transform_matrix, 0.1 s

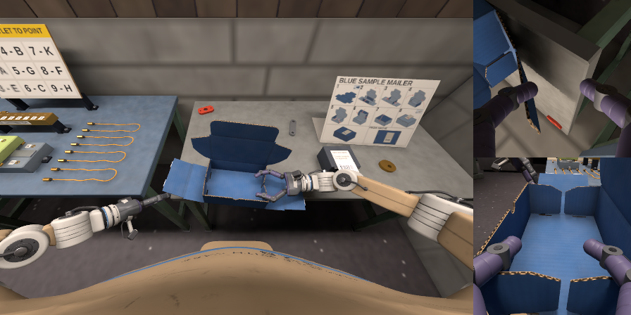R 347 -83 876, 2 99 -13, 100 -3 -1, 60, tips 0 -38 146, 0 39 147. L 306 265 860, 57 -57 -59, 3 73 -68, 40, tips 0 35 146, 0 -22 145. Base. Head 0 54. Camera 88 1 1412, 58 0 -81, 0 -100 0
right matrix: 0.015 1.000 0.024 0.347 0.132 -0.026 0.991 -0.083 0.991 -0.011 -0.132 0.876; gripper: 0.060; thumb: 0.000 -0.038 0.146; index: 0.000 0.039 0.147
left matrix: -0.818 0.027 0.574 0.306 -0.375 0.732 -0.569 0.265 -0.435 -0.681 -0.589 0.860; gripper: 0.040; thumb: 0.000 0.035 0.146; index: 0.000 -0.022 0.145
base: 0.000 0.000 0.000
head: -0.001 0.948

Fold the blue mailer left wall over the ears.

right matrix: 0.010 1.000 0.028 0.345 0.123 -0.029 0.992 -0.082 0.992 -0.007 -0.123 0.870; thumb: 0.000 -0.039 0.146; index: 0.000 0.038 0.148
left matrix: -0.908 0.024 0.418 0.306 -0.298 0.665 -0.685 0.230 -0.295 -0.746 -0.597 0.881; gripper: 0.098; thumb: 0.000 0.054 0.146; index: 0.000 -0.063 0.144
